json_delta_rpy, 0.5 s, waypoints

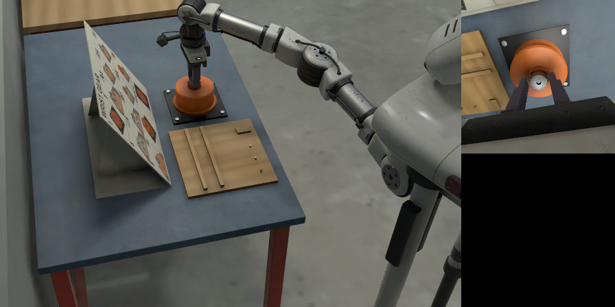R 908 124 97, 0 0 -100, 93 -35 0, 38. Base. Camera -318 1001 1208, 56 -47 -68, -63 -78 2

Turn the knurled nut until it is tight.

{"arm": {"position": {"x": 0.1, "y": 0.0, "z": -0.3}, "rotation": {"roll": 0.3, "pitch": 0.3, "yaw": 60.1}}, "base": {"forward": 0.0, "left": 0.2, "turn_left": 0.0}}
